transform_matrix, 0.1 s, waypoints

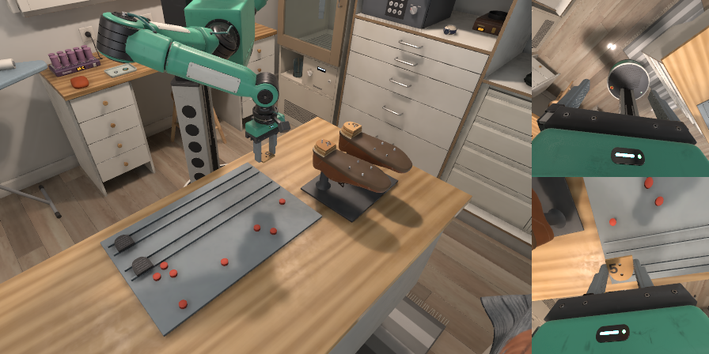R 272 -569 172, 0 0 -100, -64 -77 0, 47. L 416 184 370, 0 0 -100, 0 -100 0, 110. Base. Camera 376 -1391 797, -9 75 -65, 99 12 0
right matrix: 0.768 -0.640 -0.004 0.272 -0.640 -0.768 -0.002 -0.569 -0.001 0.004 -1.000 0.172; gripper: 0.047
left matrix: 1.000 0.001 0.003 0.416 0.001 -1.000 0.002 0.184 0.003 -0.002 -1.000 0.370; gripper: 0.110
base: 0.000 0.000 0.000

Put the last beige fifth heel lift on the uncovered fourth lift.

right matrix: 0.758 -0.652 -0.005 0.341 -0.652 -0.758 -0.002 -0.534 -0.003 0.005 -1.000 0.200; gripper: 0.037
left matrix: 1.000 0.001 0.001 0.416 0.001 -1.000 0.002 0.184 0.001 -0.002 -1.000 0.371
base: 0.000 0.001 0.000
